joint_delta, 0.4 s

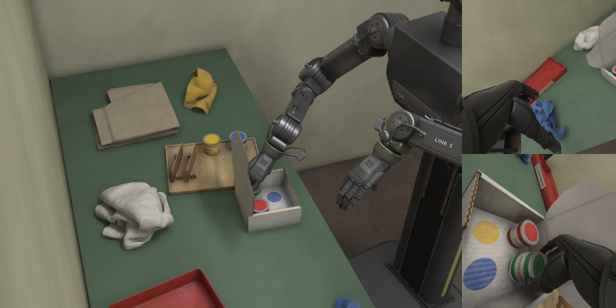R joints 17 39 -40 109 14 -62 11, 500 -195 61, 17 -29 -94, 86 51 0, 30, tips 13 13 104, 14 75 106, 6 38 53, -8 35 47, -18 35 43. L joints 119 57 -113 139 64 -74 86, 431 167 321, 0 0 -100, -100 0 0, 81, tips 13 10 103, 18 -89 104, 3 -90 105, -11 -90 102, -24 -88 86. Torso joints 802. Base. Camera 1160 945 1371, -34 -66 -67, -89 46 0

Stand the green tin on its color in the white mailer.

R493493496481489519500502t500499500i500501500r500499500l500499501 L500500500499500500500500
